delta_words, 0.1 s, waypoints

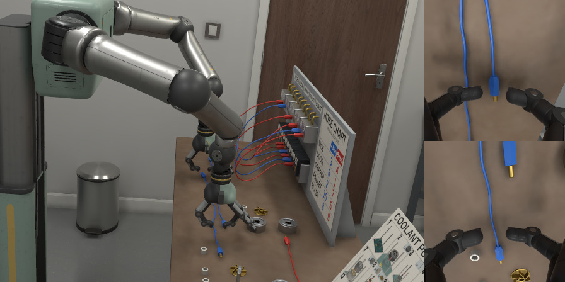R 90 776 1406, 4 100 -2, 100 -4 4, 26, tips 0 -23 129, 23 101 131, 0 21 130, -23 103 129. L 43 791 1842, 4 100 2, -100 4 -8, 27, tips 0 23 129, 23 -100 131, 0 -21 130, -23 -100 132. Base. Camera 818, 3 34 94, 100 -9 0

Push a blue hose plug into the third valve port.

R right 1 close 1t500499500i500502498m500499500r500500500 L right 1 down 9 ccw 4 close 1t500501499i500497497m500500500r500497497 B500500500
